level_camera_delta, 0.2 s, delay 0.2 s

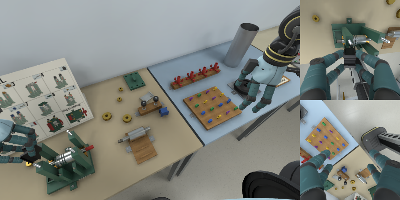R 305 355 303, 0 100 0, -24 0 -97, 83, tips 19 -50 131, 19 50 131, -19 50 131, -19 -50 131. L -356 422 151, 25 96 -6, 88 -20 43, 19, tips 19 17 130, 19 -19 131, -19 -18 131, -19 17 130. Base. Camera 1485, 0 78 62, 100 0 0

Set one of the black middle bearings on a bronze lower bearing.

R500500500500500500501t500500500i500500500m500500500r500500500 L501508501501501506485t500469482i500547461m500546462r500455464
